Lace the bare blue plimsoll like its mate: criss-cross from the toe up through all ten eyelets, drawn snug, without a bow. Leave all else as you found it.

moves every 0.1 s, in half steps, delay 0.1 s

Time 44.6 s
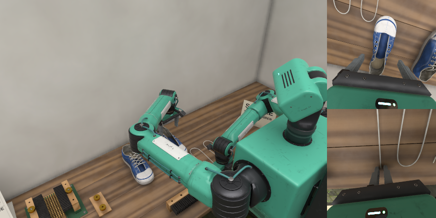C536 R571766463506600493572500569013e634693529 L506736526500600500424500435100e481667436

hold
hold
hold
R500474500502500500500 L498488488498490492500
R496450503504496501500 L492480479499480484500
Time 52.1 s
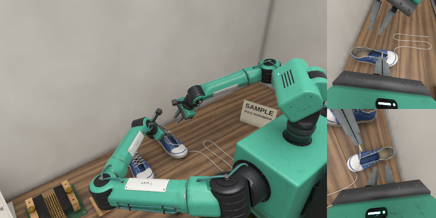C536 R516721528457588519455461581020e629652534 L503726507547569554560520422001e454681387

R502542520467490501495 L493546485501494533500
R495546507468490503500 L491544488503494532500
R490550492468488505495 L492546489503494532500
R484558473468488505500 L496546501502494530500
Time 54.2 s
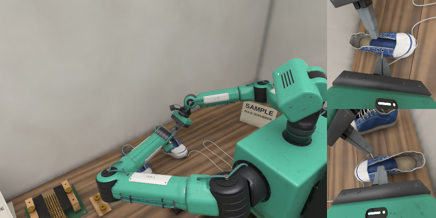C536 R510745524454583468442500582000e627680532 L503748510505580559551549430001e458683396

L505502505
L505502505
L505504505
L508504507502502498500
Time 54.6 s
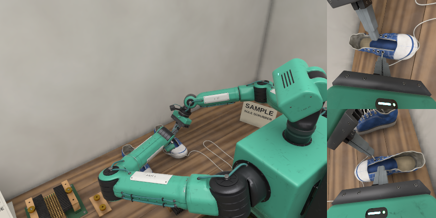C536 R510745524454583468442500582000e627680532 L503749511503580559552550430001e459684398

L508506511504504497500
L509508512504504497500
L508506509504502497500
L505502505502502498500
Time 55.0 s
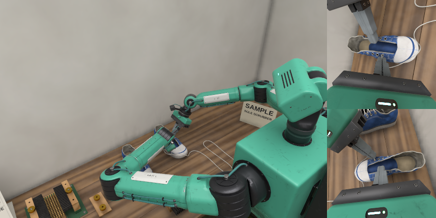C536 R510745524454583468442500582000e627680532 L505751513506579561551550430001e460686399

L502500502
hold
hold
hold
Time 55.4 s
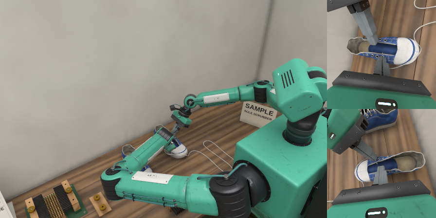C536 R510745524454583468442500582000e627680532 L506751514508579561551549430001e460686399

hold
L500500498
hold
hold
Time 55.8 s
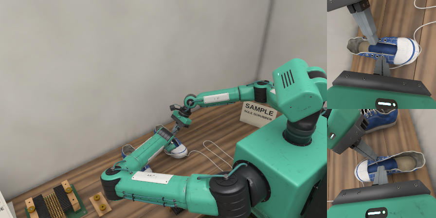C536 R510745524454583468442500582000e627680532 L505751514508579561551550430001e460686399

hold
hold
hold
hold
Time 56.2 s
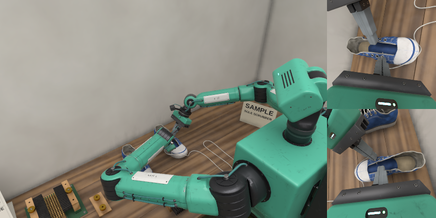C536 R510745524454583468442500582000e627680532 L505751514508579561551550430001e460686399

hold
hold
hold
hold
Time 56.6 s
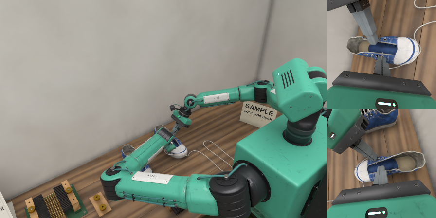C536 R510745524454583468442500582000e627680532 L505751514508579561551550430001e460686399

R503502493506500491510
R501508487514498481509
R499508484517498476500e451464492
R501510484519498474500e449462488
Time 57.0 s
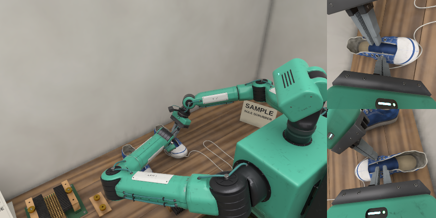C536 R511746522461587472442500581010e623677531 L505751514508579561551549430001e460686399

R503508485519498474500
R503510487519500474500
R502514491521500473504
R501518494521500475500
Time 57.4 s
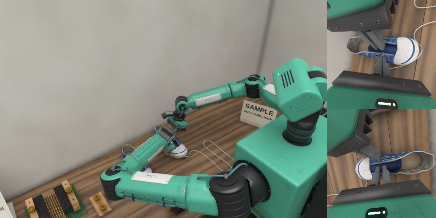C536 R511749520479597485441500580008e612670529 L505751514508579561551550430001e460686399

R501518496518500478500
R500518498514500481500
R497510495510500488500
R494504491
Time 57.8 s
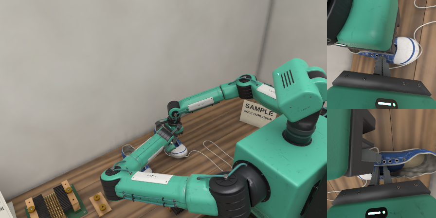C536 R511753519497600498440500580012e601667523 L505751514508579561551550430001e460686399

R497500495
hold
R501502496498500500488
hold
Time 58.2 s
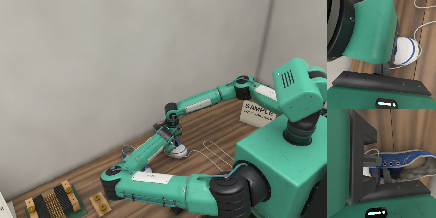C536 R510754518499600500440499580012e598667522 L505751514508579561551550430001e460686399

hold
hold
hold
hold
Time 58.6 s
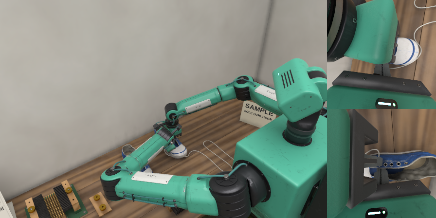C536 R510754518499600499440500580001e598668522 L505751514508579561551550430001e460686399

hold
hold
L502500500500500500511
hold
hold
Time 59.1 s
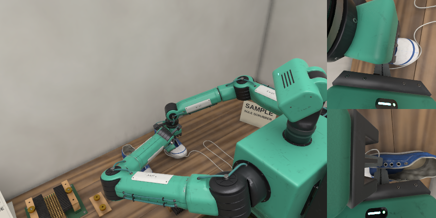C536 R510754518499600499440500580001e598668522 L505751514508579561551550430007e460686399

R500498498
L501500496502500498500
L494496483506506491500
R502498498502500500500 L484488473509512484500e481488457
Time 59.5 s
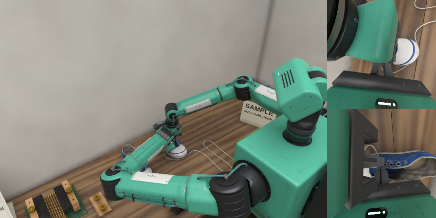C536 R510754518499600499440500580001e598668522 L505751514508578561551549430012e460687399

R506498501507504492500 L478484472507516476500e479474457
R509498504510506488500 L476484481504514471500e483474469
R509496506511504485500 L470482492501512467500e491492477
R512496508511502485500 L471484496499512465500
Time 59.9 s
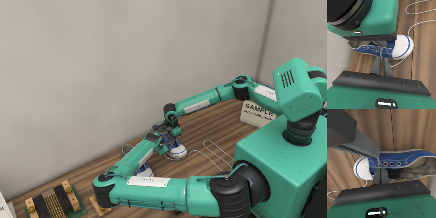C536 R510754518504600503442500582001e596667521 L500749509527573563553544427012e455682389

R513496505508500490500 L473484496497512466500
R512496508 L471484498495512466503
R499494516498500500500 L466480515492510469500
R485492528496500503500 L462480534485508475493
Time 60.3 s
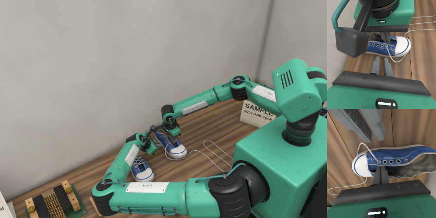C536 R512754520511599509443499582001e593665519 L492746508550564558555528421015e456688386

R474490540493500508500 L459484560476504484500
R469488547493500514500 L458486574472500494492
R471482547491500516500 L469488566475498499500
R474470542491500516500 L477488548482498502500
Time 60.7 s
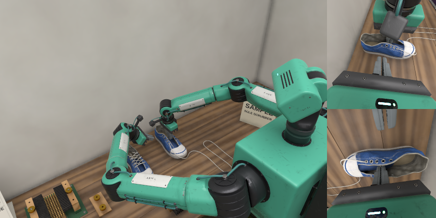C536 R506752528506600504443500582001e592667518 L483743520561565546555507417004e463688404

R484460524493500514500 L488492521490498502500
R496458509494500509500
R500470502 L502498498
hold
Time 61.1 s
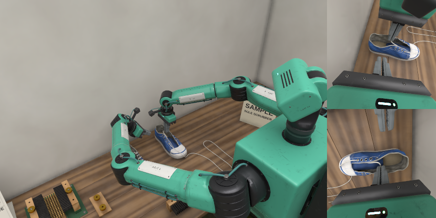C536 R502745534496600498443499582001e594666519 L479742527560569540556499417004e467685414

hold
hold
R504498499
hold
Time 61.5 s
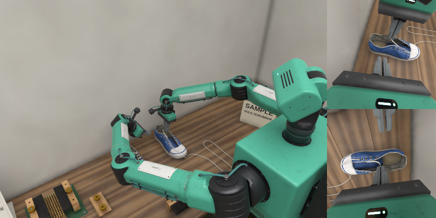C536 R502744535496600498443500582001e594666519 L479742527560569540556500417004e467685415

L504496499
L504496499
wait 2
R517488482499506504500 L516494507494500509500
R535478464497514507500 L528492519488500519500
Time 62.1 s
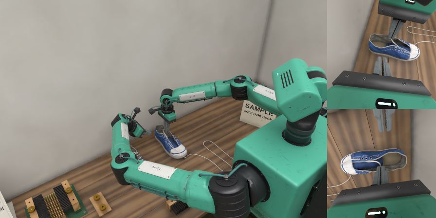C536 R502743534496600498443500582001e594666520 L480742527559570540556500417004e467685415

R555466448494522509500 L538488527483500526500
R565460438492526512500e580464543 L538488527479500529500
R562458434492526512500 L538488527479500529500e539452561
R552458438494524509500 L536496525481500526500e547458568
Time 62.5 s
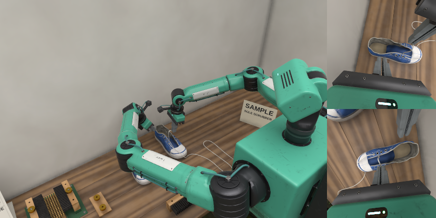C536 R514736522487599496458499591001e609659528 L487740533544585530556500417004e471677423

R540460449495518507500 L534514526483500526500e555476566
R531466461497512505500 L534536524484500524500
R520466467497508505500 L531554520486500521500
R518468470499508504500 L526564515489500517500
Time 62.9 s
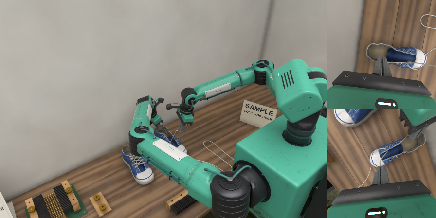C536 R522728512481598495470499595001e621652532 L494745539527594518556500417004e481671436

R518468470499508504500 L518560508494500511500
R518468470499506504500 L513550503497500507500
R518462468499506504500 L506540499
R521454465499508504500 L502530498
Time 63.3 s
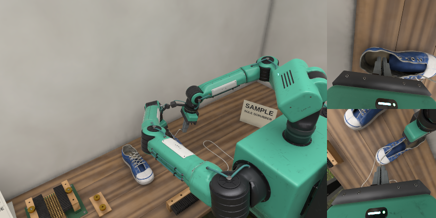C536 R526722506478597495475499597001e625648533 L498758541520597514556500417004e492677443

R528436459499510504500 L502516498
R536418456499512504500 L502504498
R538412455499512504500
R538410455498512502500
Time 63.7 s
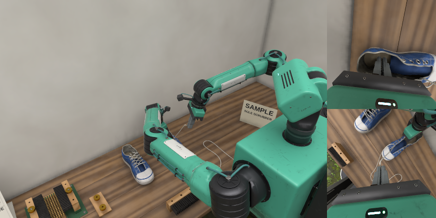C536 R533707497474596497483499599001e631641534 L498761541520597514556500417004e494680444

R538408455498512502500e527446492
R538408455499512504500e526444488
R537408453499512504500
R539408453498512502500
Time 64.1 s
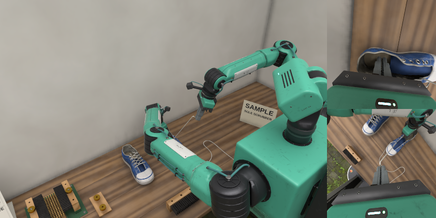C536 R541687488470596499493499600001e638629532 L498761541520597514556500417004e494679444

R538408455499512504500
R538408455499512504500
R539408453498512502500e524446477
R537410453498512502500
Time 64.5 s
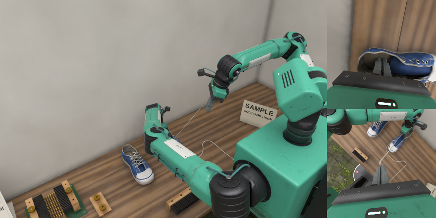C536 R549667479467595501502500600001e644618528 L498761541520597514556500417004e494680444

R529428463501510504500
R519452476500506502500
R512474487
hold
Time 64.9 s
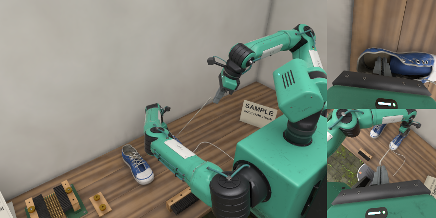C536 R555653472466594504509499600001e649608524 L498761541520597514556500417004e494680444

R500498498
hold
hold
hold
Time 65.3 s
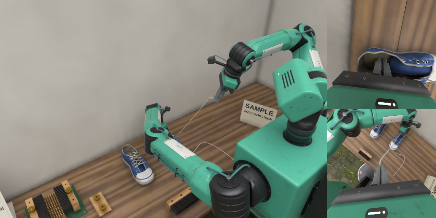C536 R555653472466594503509500600001e649608523 L498761541520597514556500417004e494680444

hold
R499500496
R497500495
hold
R500498498
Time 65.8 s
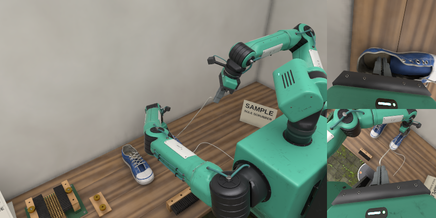C536 R555653472466594503509500600001e648608523 L498761541520597514556500417004e494680444

hold
hold
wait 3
R483512506500502500500 L499474496
R462526516500504498500 L499448494
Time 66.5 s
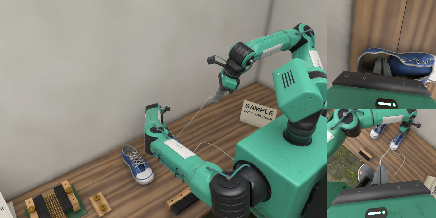C536 R554653472466594503509500600001e648608523 L498761541520597514556500417004e494680444

R442542526499504496500 L489420488503498495500
R427552534499506494500e438520505 L479408478506500489500
R419558535501506494500 L466402466509500486500
R421556535501506494500 L460412455509500486504
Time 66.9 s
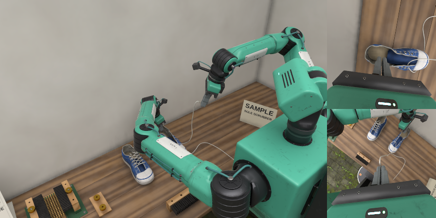C536 R541663479470595503513500599001e639611525 L495744538525595517556500417004e485671439

R424556536499506496500 L451428443508500488500
R422558539499506496500 L445442432506500491503
R422558539501506494500 L440450427506500491500
R422556539501506494500 L439452425504502491500
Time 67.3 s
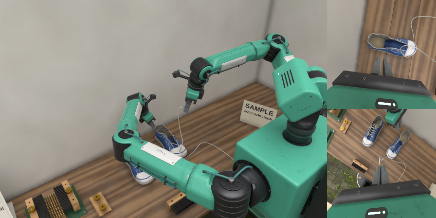C536 R523676488475597504517501599001e624618525 L483729526532592523556500417009e469664423

R424556538499506496500 L440450427504502491500
R424556538499506496500 L440450427506500491505
R424558538501508496500 L442452428507500492500
R425558530501510494500 L442452428505500493500
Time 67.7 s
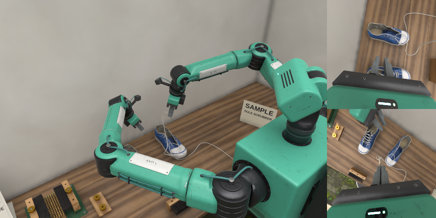C536 R506689496480598504521500598001e608627522 L469719510538588527556500417014e458661404

R432564506499516494500e420538461 L442450428504500491500e479486437
R440568478499524496500 L442450426504500491505e481484439
R455566450499532496500 L442450428505500493500
R470566435497536496500 L445452432507502492500
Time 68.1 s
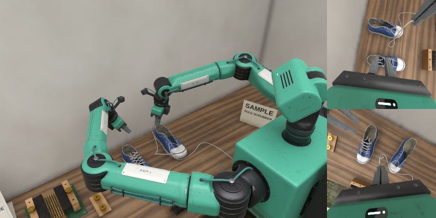C536 R491704496485599506536500593001e591635514 L455708494544585530557500418019e452658388

R487564427497536496500 L458462445505502493500
R501564426497534495500 L471474461501500496500
R514564430495534497500 L488484482
R525566434495536497500 L499494494500500500500
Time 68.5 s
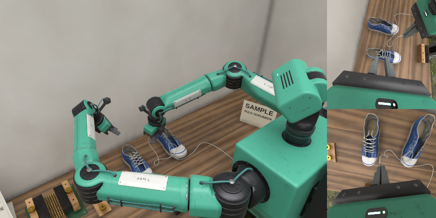C536 R488719480491599507559499581001e580641506 L446701484547582532556500417019e450657377

R536566437495536497500 L504498501
R543564442495536497500
R549562449495536495500
R554564456495534495500
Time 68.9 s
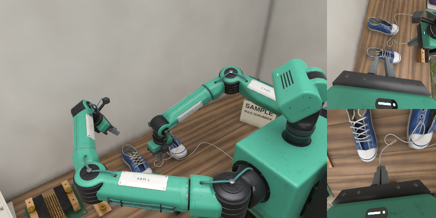C536 R496734467496600506579500561001e577646504 L446701484547582532556500417019e450657377

R549560461493534497500
R543552469494534499500
R531544473494536499500
R523540475494536499500
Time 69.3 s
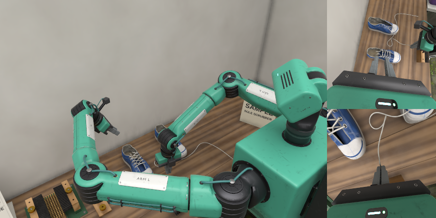C536 R506747459499600502592500538001e577651505 L446701484547582532556500417019e450657377

R514534479494534499500
R510532480494534499500
R508530480494536499500
R506530478494536499500
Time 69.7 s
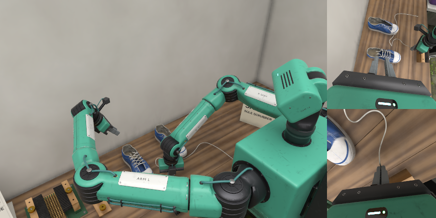C536 R508755454500600498599501512001e576657504 L446701484547582532556500417019e450657377

R505532474494532499500e492524489
R504534473494528499500
R503532473496518501500
R501526477
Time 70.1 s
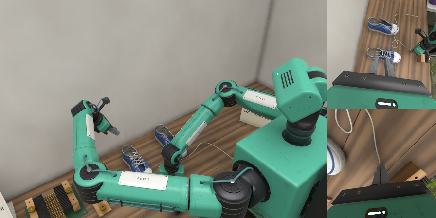C536 R509762448500600493599500489001e574662502 L446701484547582532556500417019e450657377

R501514485
R501504496500500500514
hold
hold
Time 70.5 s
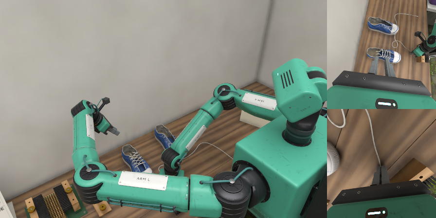C536 R508765446499600493599500488013e573665500 L446701484547582532556500417019e450657377

hold
hold
hold
hold
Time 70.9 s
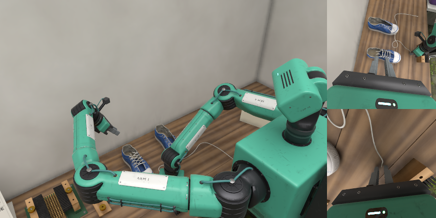C536 R508765446499600493599500488015e573665500 L446701484547582532556500417019e450657377

hold
R504496501
hold
R504498501
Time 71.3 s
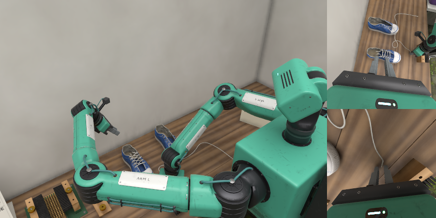C536 R509765446499600493599500488015e573665500 L446701484547582532556500417019e450657377

hold
hold
R502472500500500500503 L524502499496494501503
R505446503500498502507 L549508500492486502508
